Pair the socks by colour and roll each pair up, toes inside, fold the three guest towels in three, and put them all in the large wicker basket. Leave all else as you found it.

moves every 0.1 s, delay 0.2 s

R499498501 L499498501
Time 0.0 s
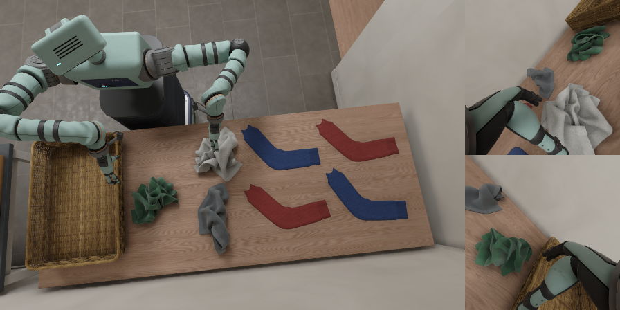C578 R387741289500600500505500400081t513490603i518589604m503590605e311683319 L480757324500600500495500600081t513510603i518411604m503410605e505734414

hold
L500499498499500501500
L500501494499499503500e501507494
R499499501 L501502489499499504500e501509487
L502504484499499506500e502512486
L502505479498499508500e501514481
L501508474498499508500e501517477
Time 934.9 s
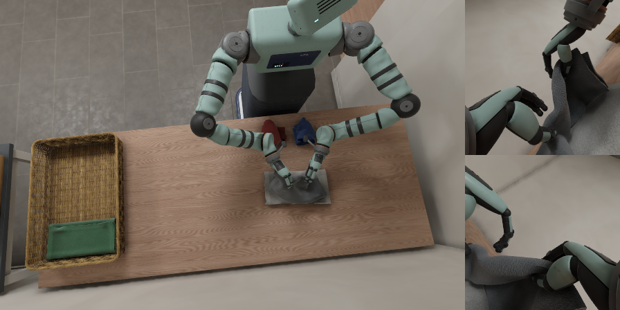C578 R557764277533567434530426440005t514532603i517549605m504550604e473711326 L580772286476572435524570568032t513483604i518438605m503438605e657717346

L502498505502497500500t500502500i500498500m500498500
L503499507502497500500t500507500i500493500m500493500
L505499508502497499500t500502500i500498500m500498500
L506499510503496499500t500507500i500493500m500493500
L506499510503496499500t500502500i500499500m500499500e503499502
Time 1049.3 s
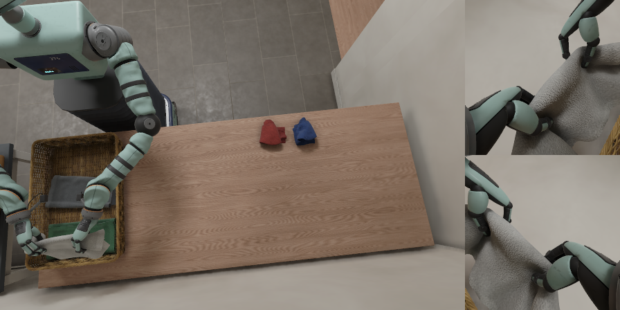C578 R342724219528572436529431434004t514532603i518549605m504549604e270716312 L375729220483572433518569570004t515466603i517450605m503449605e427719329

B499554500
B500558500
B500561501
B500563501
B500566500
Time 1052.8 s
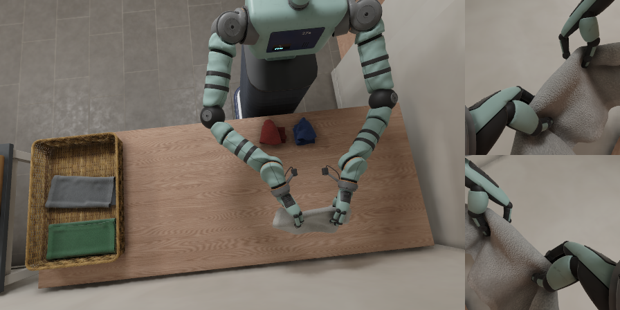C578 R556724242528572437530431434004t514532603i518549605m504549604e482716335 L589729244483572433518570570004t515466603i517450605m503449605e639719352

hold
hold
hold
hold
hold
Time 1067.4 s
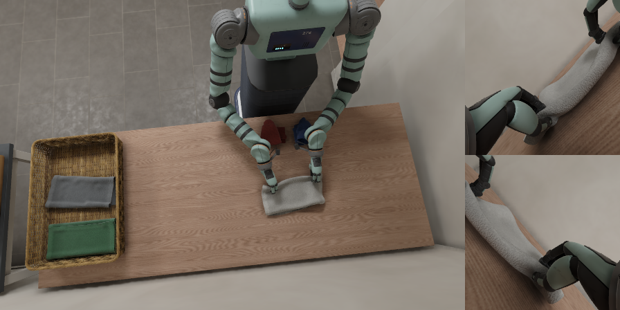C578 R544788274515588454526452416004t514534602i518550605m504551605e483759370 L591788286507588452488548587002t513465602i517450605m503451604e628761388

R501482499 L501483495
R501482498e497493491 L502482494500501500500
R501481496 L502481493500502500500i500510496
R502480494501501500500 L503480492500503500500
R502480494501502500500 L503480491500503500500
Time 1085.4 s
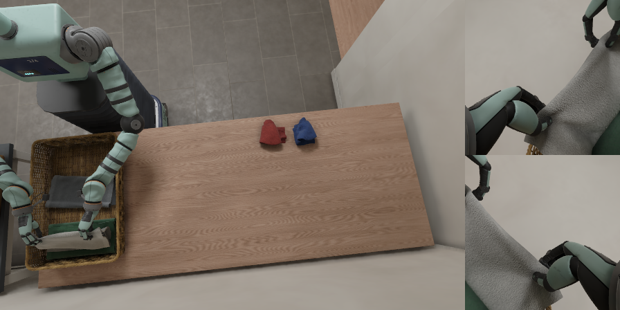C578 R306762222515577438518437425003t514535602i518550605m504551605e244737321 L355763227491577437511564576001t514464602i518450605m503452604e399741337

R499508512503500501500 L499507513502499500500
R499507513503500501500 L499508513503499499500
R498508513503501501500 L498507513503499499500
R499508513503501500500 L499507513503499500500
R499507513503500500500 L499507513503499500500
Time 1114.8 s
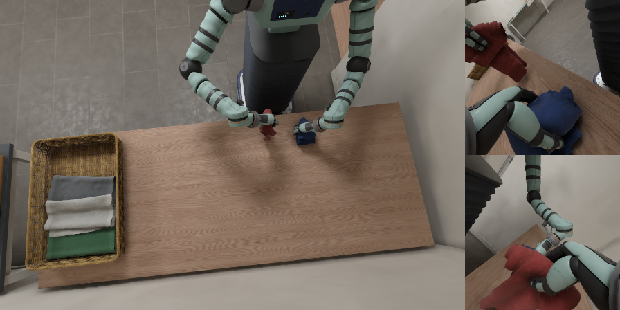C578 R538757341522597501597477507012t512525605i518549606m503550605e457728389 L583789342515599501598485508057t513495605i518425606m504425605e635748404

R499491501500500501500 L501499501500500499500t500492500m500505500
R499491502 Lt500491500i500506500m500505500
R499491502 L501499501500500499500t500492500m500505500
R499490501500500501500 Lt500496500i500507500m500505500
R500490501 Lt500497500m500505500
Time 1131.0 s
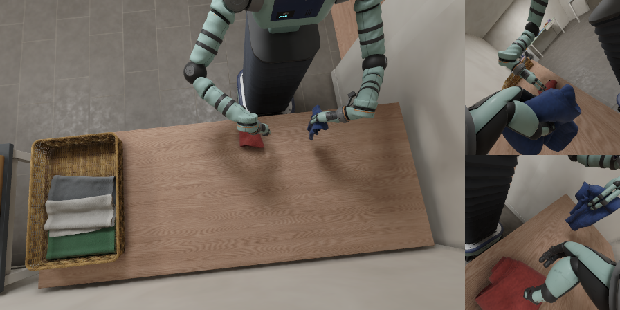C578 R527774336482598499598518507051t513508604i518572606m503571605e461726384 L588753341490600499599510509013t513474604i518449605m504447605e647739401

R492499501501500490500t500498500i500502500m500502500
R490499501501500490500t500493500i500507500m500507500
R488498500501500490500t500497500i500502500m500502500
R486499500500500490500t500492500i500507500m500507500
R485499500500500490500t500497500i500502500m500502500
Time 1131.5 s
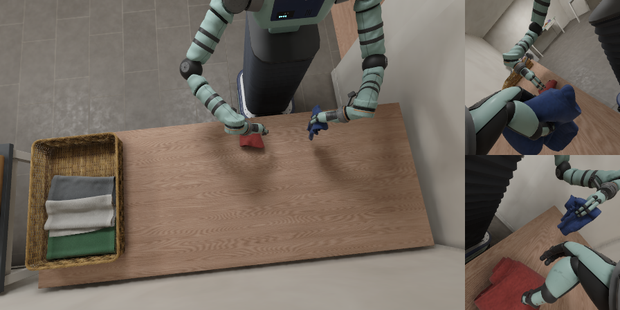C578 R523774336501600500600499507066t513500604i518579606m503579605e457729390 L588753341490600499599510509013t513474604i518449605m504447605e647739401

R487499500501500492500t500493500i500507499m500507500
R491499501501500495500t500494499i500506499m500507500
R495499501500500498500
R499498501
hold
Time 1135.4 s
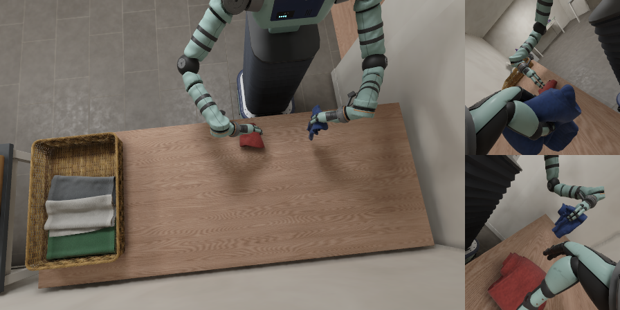C578 R517777337517599501598483507081t512486601i518592603m503592604e454734396 L588753341490600499599510509013t513474604i518449605m504447605e647739401

R501507502500500499500t500498500i500501499m500499501
R502508502t500495498i500504497m501504498
R501508501t499493496i499507495m501507496
R500509501t500494496m500508495
R501511502t501499499i500499501m500499501
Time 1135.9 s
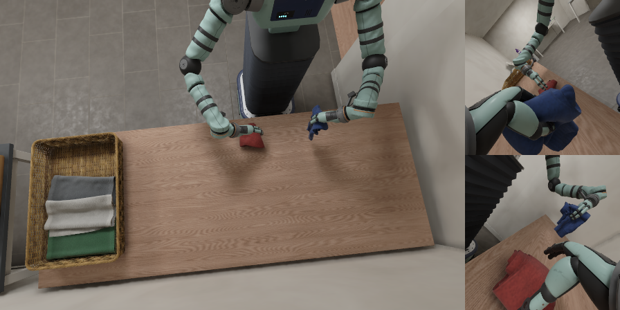C578 R518783337519598501598481506081t513481600i518597600m504598601e456736397 L588753341490600499599510509013t513474604i518449605m504447605e647739401

R501512502t500500499i500501499m500501499
R501511501t500499499i500501499
R501508501
R501504501t500500499i500501500m500500499
R501501501500500499500t500501500m500499500
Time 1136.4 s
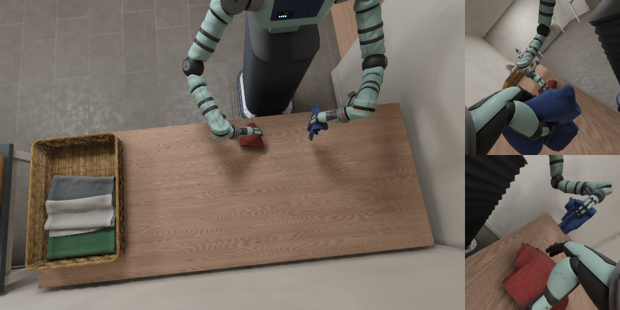C578 R518789337519598501598481506081t513477597i518601597m504602598e458739398 L588753341490600499599510509013t513474604i518449605m504447605e647739401

Rt500503502i500497502m500497502
R500497501t500503501i500497501m500499500
R501496501500500499500t500506503i500495502m500498501
R501496501t500503502i500495503m500496503
R500497501500500498500t500505503i500497502m500495503
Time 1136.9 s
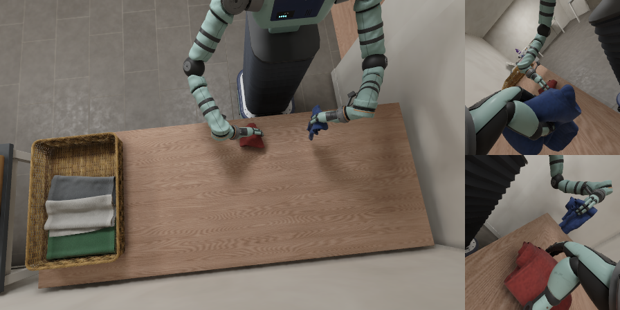C578 R519789337520598501598479506081t513481598i518598599m504599599e458740398 L588753341490600499599510509013t513474604i518449605m504447605e647739401

R500497500t500504503i500497502m500496503
R501496501500500498500i500494504m500494504
R501496501500500498500t500507503i500496503m500496503
R500497501500500498500t500507502i500494503m500493502
R500497501500500498500t500506502i500494502m500494501
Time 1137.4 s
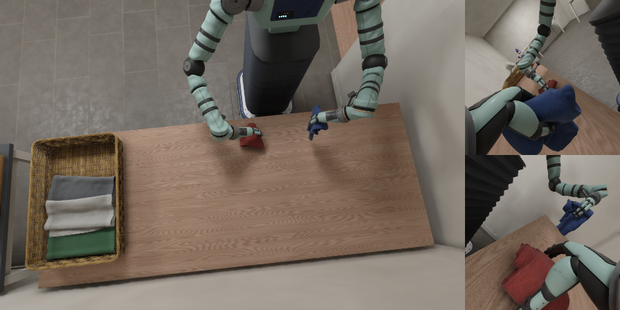C578 R519788337524597502597476506081t513487602i518592603m504592604e458740398 L588753341490600499599510509013t513474604i518449605m504447605e647739401

R501497501500500498500t500506502i500492502m500492501
R501498501500500498500t500507501i500491501
R501499501500500498500t500507500m500492500
R500499501500500498500i500496500m500495500
R500498501500500497500t500503500i500496500m500494500
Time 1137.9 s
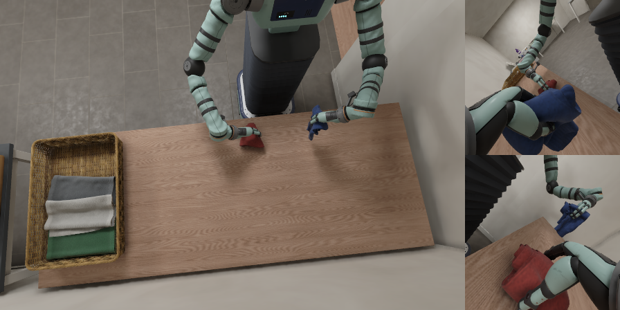C578 R519788337528596502596472506072t513497605i517580606m504583605e459741398 L588753341490600499599510509013t513474604i518449605m504447605e647739401

R501498501t500505500i500496500m500495500
R501499501500500498500t500506500i500496500m500493500
R501499501500500497500i500496500m500495500
R501499501500500497500t500505500i500493500m500495500
R500499501500500498500t500505500i500496500m500495500
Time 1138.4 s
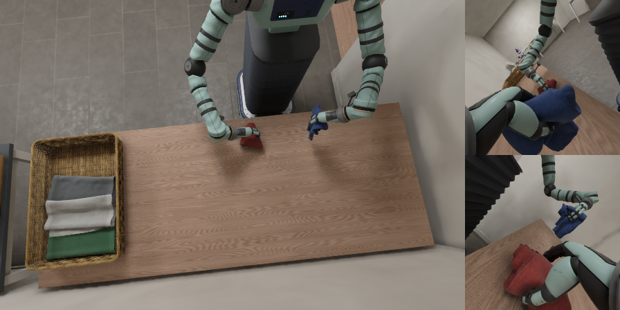C578 R519788337533595502594467506058t513504604i517575605m504574605e459742399 L588753341490600499599510509013t513474604i518449605m504447605e647739401

R500499501500500498500t500508500i500494500m500495500
R501499501500500498500t500505500m500495500
R501499501500500497500t500507500i500493500m500495500
R500500501500500497500t500504500m500495500
R500500501500500498500t500506500i500493500m500493500
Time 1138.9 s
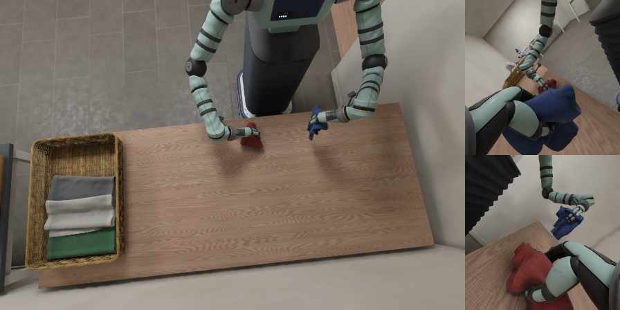C578 R520788337537593503593463506044t512511604i517567605m504567605e460743399 L588753341490600499599510509013t513474604i518449605m504447605e647739401

R501499502500500498500t500509500
R500499502500500497500t500511500i501494500m500493500
R500500501500500497500t500510500i501494500m500494500
R500501501500500498500t500505500i500494500m500494500
R500500501500500498500t500504500i500494500m500494500
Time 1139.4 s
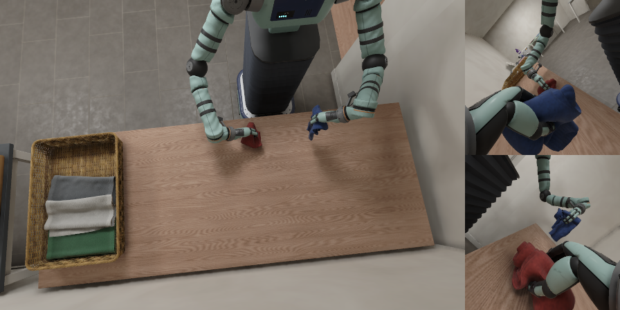C578 R519789337542591503591458506026t512521605i518560606m504559606e461744400 L588753341490600499599510509013t513474604i518449605m504447605e647739401

R500500501500501497500t500505500i500493500m500494500
R500501501i500492499m500493499
R500501501500500499500t500507499m500493499
Rt501505499m500496499
Rt501510498i499492498m500495498
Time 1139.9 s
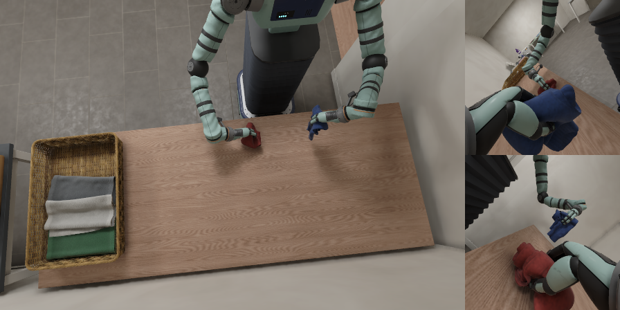C578 R519789337545589503589455505019t512523605i518554606m504554606e462745400 L588753341490600499599510509013t513474604i518449605m504447605e647739401

Rt502514496i499490497m500494497
Ri499489497
Rt502514496
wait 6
R500497501
R500494501500500501500 L500498501
R501490501500500502500 L501497502499501500500
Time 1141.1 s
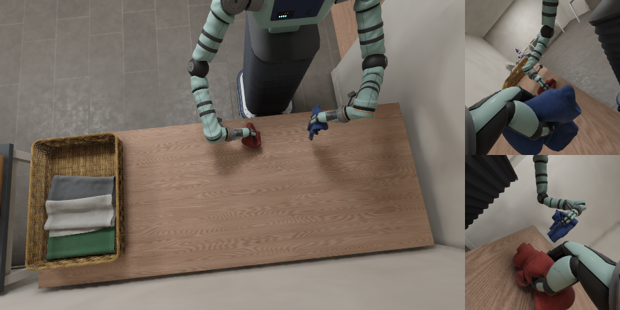C578 R519789337546589503589454505015t512525605i517552606m504553606e462745400 L588753341490600499599510509013t513474604i518449605m504447605e647739401

R501486501500499503500 L502496502
R502484501500499503500 L502495502
R503482501500500503500 L502495502
R503481501500500503500 L502495502
R503481501500500504500 L503495502500500499500
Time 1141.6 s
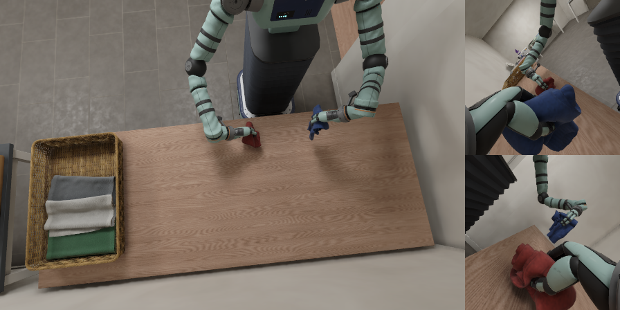C578 R520784337541591503591459506014t512525605i517551606m504553606e459741399 L588752341490600499599510508013t513474604i518449605m504447605e647738401

R506479502500500504500m500495498 L504494502
R508478502500500504500 L505493502
R510476503500500505500 L506493502500500499500
R512475503499500505500 L507493502
R514475503499500505500 L508493503
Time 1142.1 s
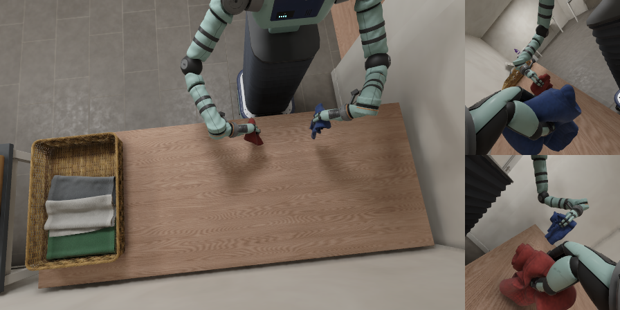C578 R522773337534594503594466506014t512525605i517551606m504552606e455736397 L590750342492600499599508508013t513474604i518449605m504447605e650736400

R515475503500500506500 L509492503500500499500
R516475503500500506500 L508492503
R516476503500500506500 L508493502500500499500
R516476503500500505500 L508493502500500499500
R516477504499500505500 L507492503500500499500
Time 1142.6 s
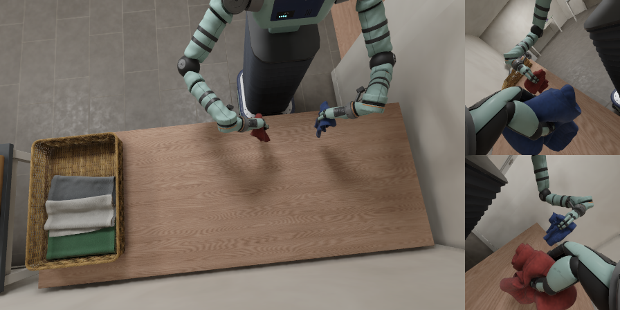C578 R530760338523597502597477506014t512525605i517551606m504552605e455728391 L595746343494600499599507508013t513474604i518449605m504447605e653734400

R517478504499500506500 L507492503500500498500
R518479503500500506500 L507492503e502496499
R519479503500500506500 L508492503500500499500e502497500
R520479504500500506500 L508493503500500498500
R522480504499500506500 L508492503
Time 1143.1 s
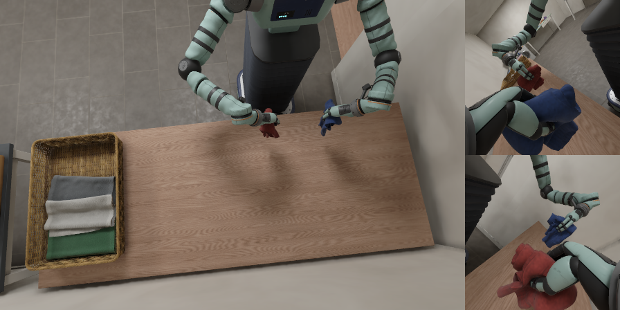C578 R539748340512599501599488506014t512525605i517551606m504552605e459719383 L599743344496600499600504508013t513474604i518449605m504447605e656731400

R522481503499500506500 L507492503501500499500
R518484503500500505500 L506493503500500498500
R512488503500500503500 L504495503
R506493502 L502497502
hold
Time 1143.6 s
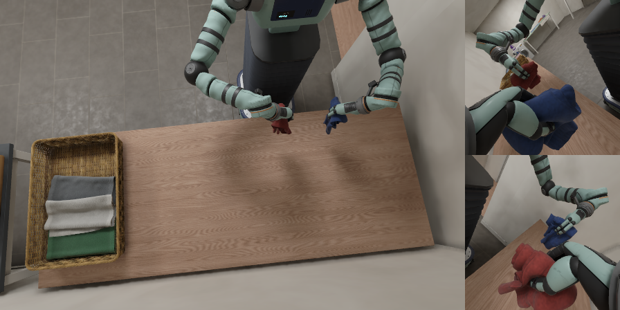C578 R550739341501600501600499507014t512525605i517551606m504552605e467711375 L603740345499600499600501508013t513474604i518449605m504447605e659728401

hold
hold
hold
R500498501500500501500
hold
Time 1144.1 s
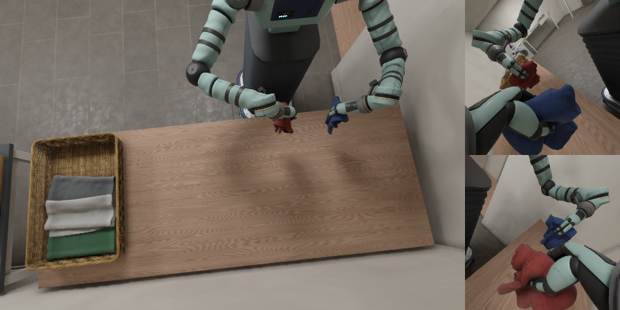C578 R551739341501600501600499507014t512525605i517551606m504552605e468711375 L603740345500600499600501508013t513474604i518449605m504447605e659728401

hold
hold
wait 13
B500498500
B500493500
B501488500
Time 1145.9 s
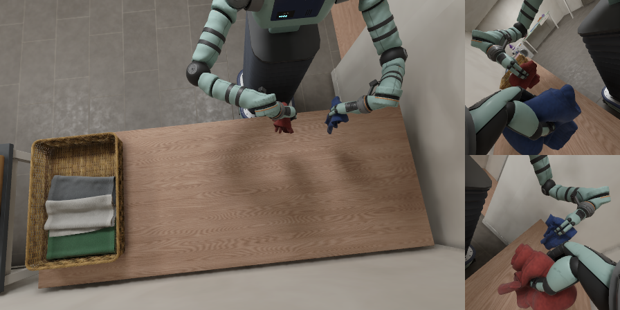C578 R551738341500600501600500507014t512525605i517551606m504552605e467711374 L603740345499600499600501508013t513474604i518449605m504447605e659728401

B501483500
B501478500
B501473500
B502469499
B502465499
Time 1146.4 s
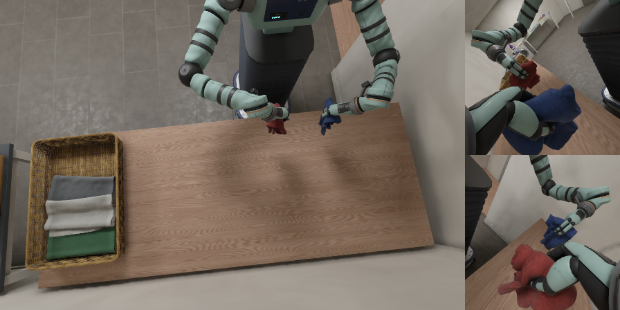C578 R540738339500600501600500507014t512525605i517551606m504552605e457711373 L593740343499600499600501508013t513474604i518449605m504447605e648728399

B502460500
B502456500
B502452499
B502449499
B503446500
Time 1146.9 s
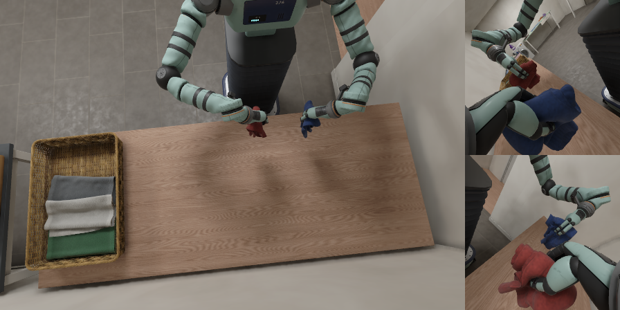C578 R517738336500600501600500506014t512525605i517551606m504552605e434711370 L570740340499600499600501508013t513474604i518449605m504447605e626728395

B503442500
B503439499
B503437499
B503435499
B504432500
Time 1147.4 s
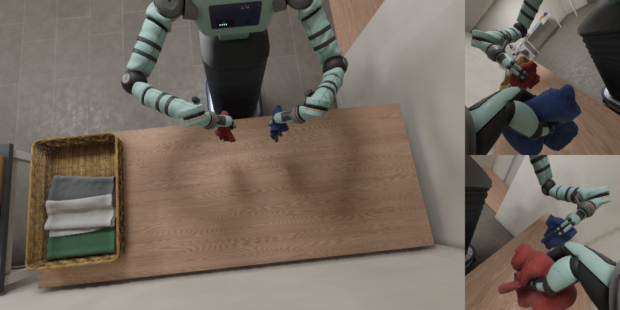C578 R485738331500600501600500506014t512525605i517551606m504552605e402711365 L537740334499600499600501508013t513474604i518449605m504447605e593728390

B504430500
B503429499
B503429499
B504427499
B504427499
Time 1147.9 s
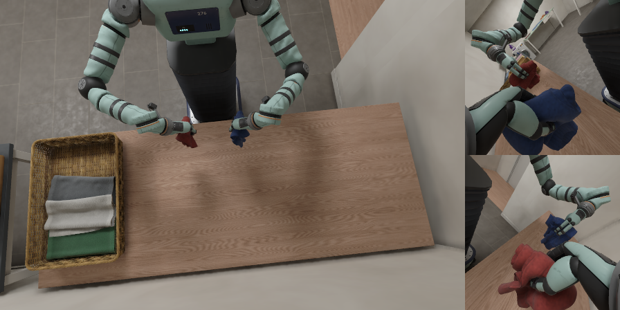C578 R446739325500600501600500506014t512525605i517551606m504552605e363711359 L498740328499600499600501507013t513474604i518449605m504447605e554728384

B503427499
B503428499
B504428500
B504429500
B503431499
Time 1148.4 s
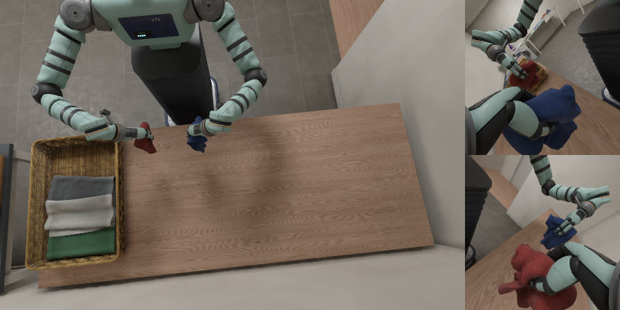C578 R405738319500600501600500506014t512525605i517551606m504552605e322711353 L457740323500600499600500507013t513474604i518449605m504447605e514728378

B503432499
B504434499
B503436499
B503439500
B503441500
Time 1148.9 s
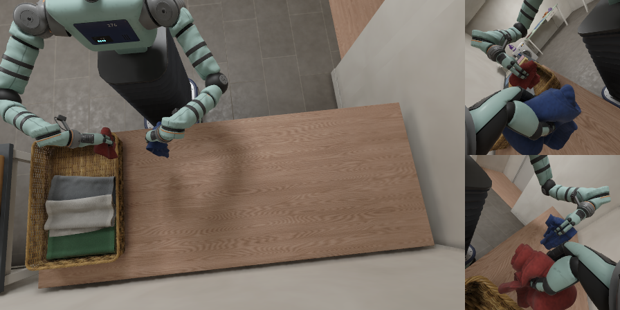C578 R367739314500600501600500505014t512525605i517551606m504552605e285711348 L420740317500600499600500507013t513474604i518449605m504447605e477728372

B503445499
B502448499
B502452500
B502455500
B502459499
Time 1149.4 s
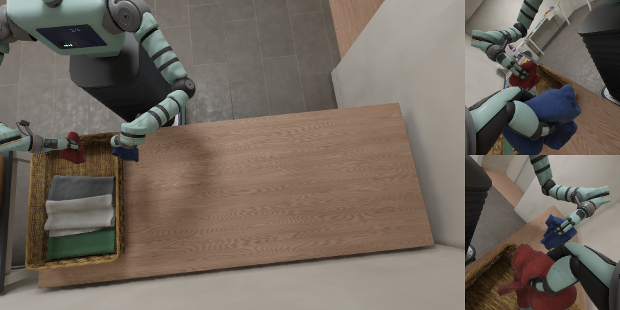C578 R337739309500600501600500505014t512525605i517551606m504552605e255711344 L389740312500600499600500507013t513474604i518449605m504447605e446728368

B502464499
B502468500
B502472500
B501477500
B501482500
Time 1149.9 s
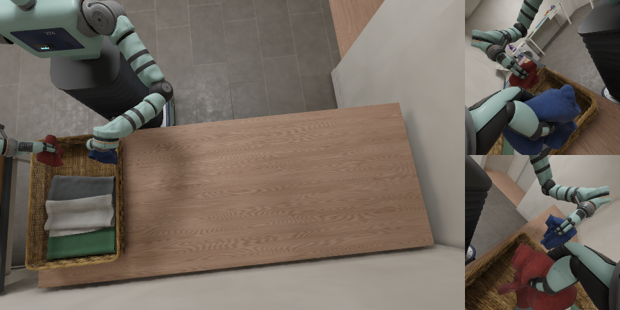C578 R317739307500600501600500505014t512525605i517551606m504552605e235711341 L370740310500600499600500506013t513474604i518449605m504447605e427728365

B501487500
B500492500
hold
hold
hold
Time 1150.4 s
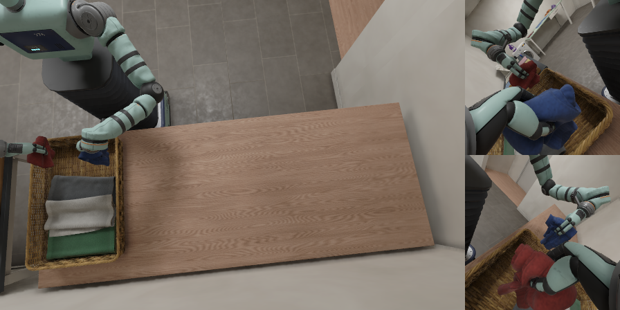C578 R311739306500600501600500505014t512525605i517551606m504552605e229711341 L363740309500600499600500506013t513474604i518449605m504447605e421728364

hold
hold
L498498501
hold
hold
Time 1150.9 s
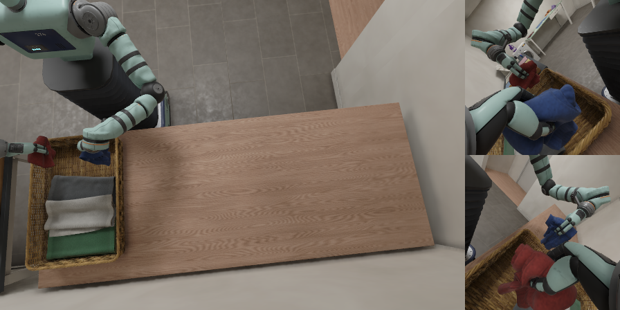C578 R311738306500600501600500505014t512525605i517551606m504552605e229711341 L364740309500600499600501506013t513474604i518449605m504447605e421728364

hold
hold
hold
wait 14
R502505501
R504512502500499500500
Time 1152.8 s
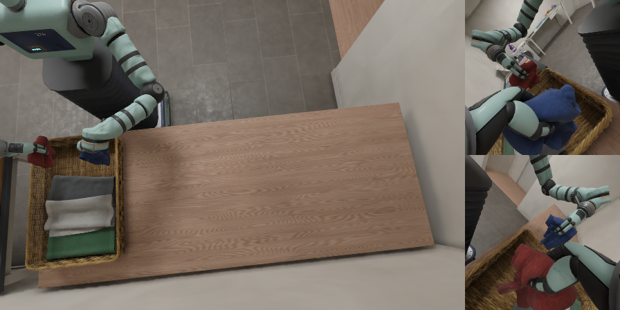C578 R311738306500600501600500505014t512525605i517551606m504552605e229711341 L364740309499600499600501506013t513474604i518449605m504447605e421728364

R506519502
R507524502499498500500
R507526502
R506525501499499500500
R504524501
